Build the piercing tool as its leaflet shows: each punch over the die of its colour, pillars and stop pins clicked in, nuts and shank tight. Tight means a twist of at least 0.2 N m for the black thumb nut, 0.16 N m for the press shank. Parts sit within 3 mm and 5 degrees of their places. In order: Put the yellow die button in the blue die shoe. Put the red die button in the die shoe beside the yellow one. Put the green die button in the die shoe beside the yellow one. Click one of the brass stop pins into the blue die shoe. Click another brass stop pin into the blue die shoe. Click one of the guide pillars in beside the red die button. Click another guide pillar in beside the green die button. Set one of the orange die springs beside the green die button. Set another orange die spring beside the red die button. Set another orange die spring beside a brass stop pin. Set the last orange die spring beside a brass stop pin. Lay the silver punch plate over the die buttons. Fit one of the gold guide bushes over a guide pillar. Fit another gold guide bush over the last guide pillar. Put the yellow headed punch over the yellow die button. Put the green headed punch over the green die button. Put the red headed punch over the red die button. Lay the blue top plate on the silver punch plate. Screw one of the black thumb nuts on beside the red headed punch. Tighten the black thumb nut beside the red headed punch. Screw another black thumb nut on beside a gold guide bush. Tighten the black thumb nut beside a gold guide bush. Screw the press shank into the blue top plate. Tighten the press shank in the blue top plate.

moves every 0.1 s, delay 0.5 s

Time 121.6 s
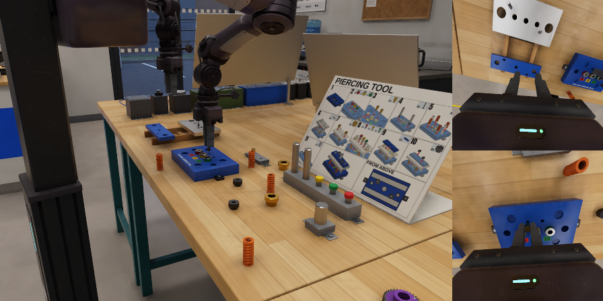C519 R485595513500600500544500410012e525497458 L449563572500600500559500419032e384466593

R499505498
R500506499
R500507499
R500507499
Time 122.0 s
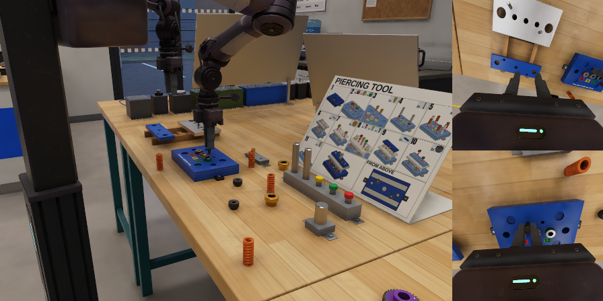C519 R486597513500600500544500410012e525498458 L449563572500600500559500419032e384466593

R500508499
R500510499
R500500499
hold
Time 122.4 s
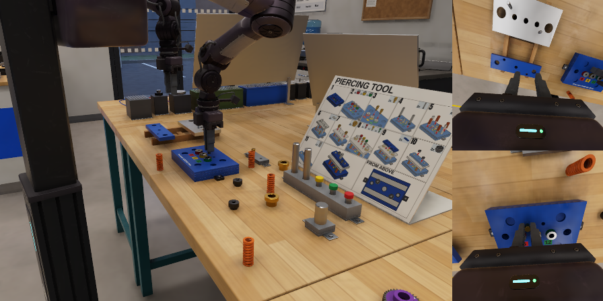C519 R486599513500600500544500410012e524499458 L449563572500600500559500419032e384466593

hold
hold
hold
hold
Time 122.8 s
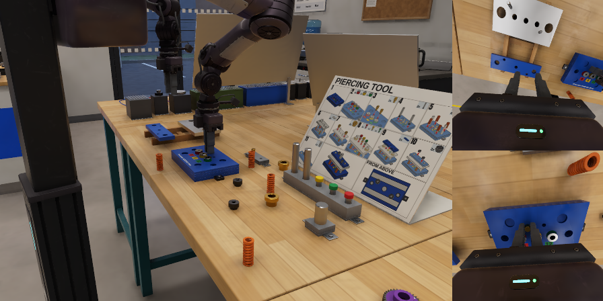C519 R486600513500600500544500410012e524499458 L449563572500600500559500419032e384466593

hold
R500501499
R500502499
hold
R500503499
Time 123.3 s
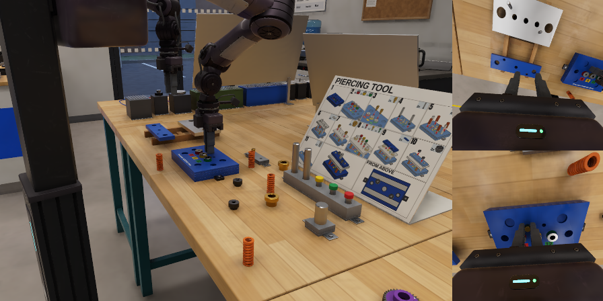C519 R486600513500600500544500410012e524499458 L449563572500600500559500419032e384466593

hold
hold
R500500499
hold
hold
hold
R500499498
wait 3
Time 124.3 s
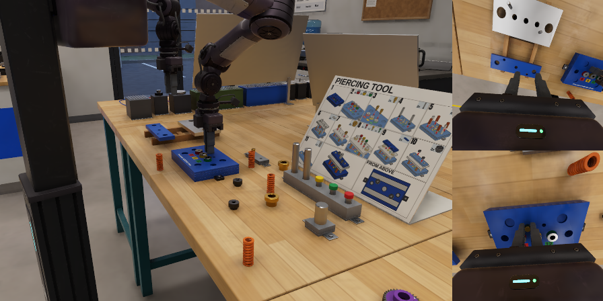C519 R486600513500600500544500410012e524499458 L449563572500600500559500419032e384466593

R500499499500500500510
hold
hold
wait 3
R499498498 L502500497500500500495
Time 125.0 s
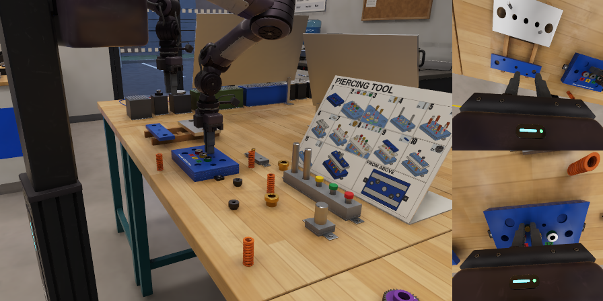C519 R486600513500600500544500410012e524499458 L449563572500600500559500419032e384466593

R499491498 L510503492
R502484497500500500511 L519506485501501500500
R509482493500498500500 L530508478501502500500
R517482486500495500500 L538510474500502500500
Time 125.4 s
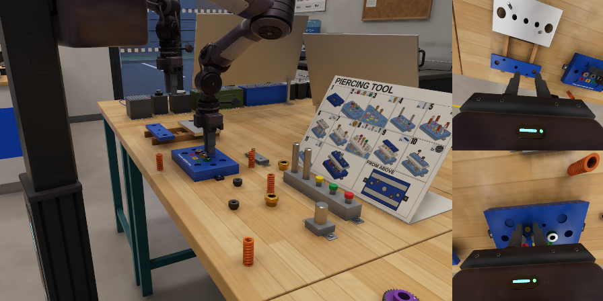C519 R486600513500600500544500410022e524499458 L449563572500600500559500419032e384466593

R529481477500491500500 L543512470500503500500
R537481470500486500500 L546514468500504500500e560506489
R540482467500482500500 L547514467500504500500e560507483
R541483467500479500500 L546514467500504499500e557510477
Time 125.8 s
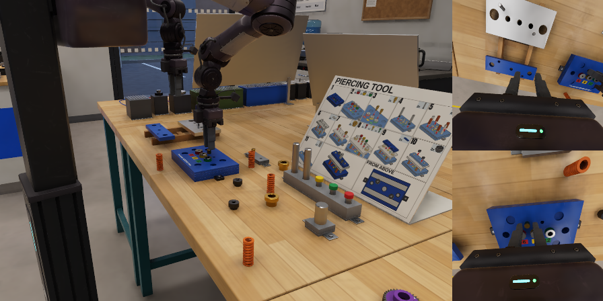C519 R487594512500600500545500411022e526496456 L457566567500600500557500418027e396466594

R540485467500478500500 L547515467500504499500
R540485469500478500500 L547515468500504499500
R540486469500478500500 L546516468500504499500
R540486468499478500500 L545517469500504499500
